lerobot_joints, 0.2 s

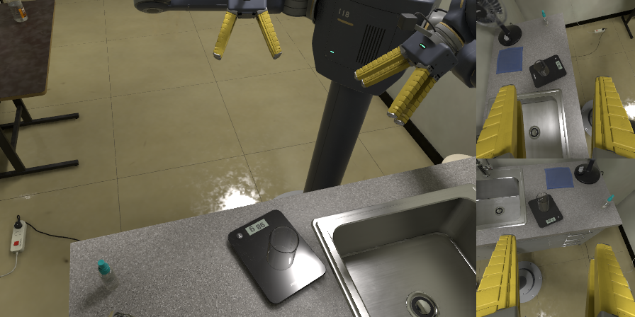R joints 90 48 -48 141 -129 112 20, 449 -148 1288, 54 42 -73, 59 -81 -3, 110. L joints 93 50 -47 142 -126 113 13, 436 160 1304, 56 -41 -72, -66 -75 -9, 110. Camera 1100 272 1794, -55 -37 -74, -58 82 2
{"right_j1.pos": 90.5, "right_j2.pos": 48.1, "right_j3.pos": -47.8, "right_j4.pos": 141.0, "right_j5.pos": -128.6, "right_j6.pos": 111.6, "right_j7.pos": 20.1, "right_grip.pos": 100, "left_j1.pos": 93.3, "left_j2.pos": 49.6, "left_j3.pos": -46.6, "left_j4.pos": 142.1, "left_j5.pos": -126.4, "left_j6.pos": 112.9, "left_j7.pos": 12.6, "left_grip.pos": 100}

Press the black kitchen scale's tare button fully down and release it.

{"right_j1.pos": 88.7, "right_j2.pos": 45.6, "right_j3.pos": -54.2, "right_j4.pos": 139.6, "right_j5.pos": -136.7, "right_j6.pos": 110.7, "right_j7.pos": 20.4, "right_grip.pos": 100, "left_j1.pos": 93.3, "left_j2.pos": 49.6, "left_j3.pos": -46.6, "left_j4.pos": 142.1, "left_j5.pos": -126.4, "left_j6.pos": 112.9, "left_j7.pos": 12.5, "left_grip.pos": 100}
